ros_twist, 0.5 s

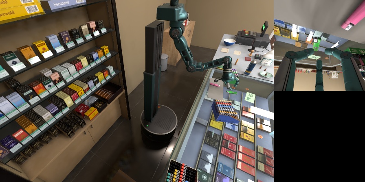R 608 24 1060, 49 19 -85, 5 97 25, 36, tips 0 -27 152, 23 13 152, -23 13 152. Base. Camera 386 -1114 1826, -41 62 -67, 86 51 -5

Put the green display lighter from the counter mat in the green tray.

twist: {linear: {x: -0.003, y: -0.016, z: 0.005}, angular: {x: 0.05, y: -0.08, z: -0.26}}
gripper: {position: 0.037}
thumb: {thumb_x: 0.000, thumb_y: 0.000, thumb_z: 0.000}
index: {index_x: 0.000, index_y: 0.000, index_z: 0.000}
middle: {middle_x: 0.000, middle_y: 0.000, middle_z: 0.000}
cmd_vel: {linear: {x: 0.000, y: 0.000}, angular: {z: 0.000}}
